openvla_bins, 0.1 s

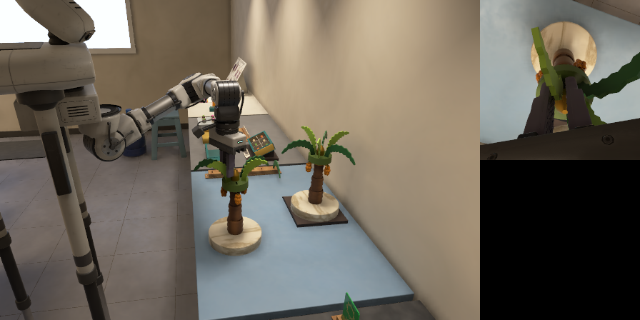R -36 33 956, -1 92 39, -64 -31 70, 14. Base. Camera 674, 0 -91 -41

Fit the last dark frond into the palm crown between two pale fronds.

129 116 123 128 128 128 33 128 128 128
